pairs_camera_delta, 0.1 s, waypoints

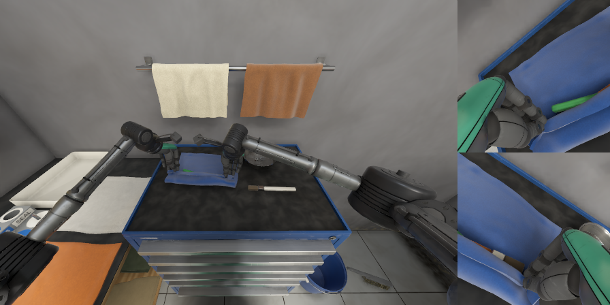R -10 77 589, -10 86 50, 8 -50 86, 0, tips 14 39 126, 19 50 125, 4 50 125, -12 47 122, -28 49 110. L -216 62 610, 8 87 49, -10 50 -86, 0, tips 16 -44 124, 23 -49 125, 5 -52 125, -12 -46 122, -27 -49 109. Base. Head 0 36. Camera 578, 0 -79 -61

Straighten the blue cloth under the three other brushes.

R: position x=+0 y=+1 z=+1 rotation rx=+0.8 ry=+0.0 rz=-0.1 thumb thumb_x=+3 thumb_y=+26 thumb_z=-11 index index_x=+1 index_y=-14 index_z=-5 middle middle_x=+1 middle_y=-5 middle_z=-2 ring ring_x=+0 ring_y=+1 ring_z=+0 little little_x=+0 little_y=+1 little_z=+0 | L: position x=+0 y=+4 z=+4 rotation rx=+0.2 ry=+0.0 rz=+0.0 grip=+1 thumb thumb_x=+1 thumb_y=-19 thumb_z=-9 index index_x=-4 index_y=+11 index_z=-5 middle middle_x=+0 middle_y=+6 middle_z=-3 ring ring_x=+0 ring_y=-1 ring_z=+0 little little_x=+0 little_y=+0 little_z=+0 | base forward=-1 left=+0 turn_left=+0.0 | head pan=-0.1 tilt=+0.0
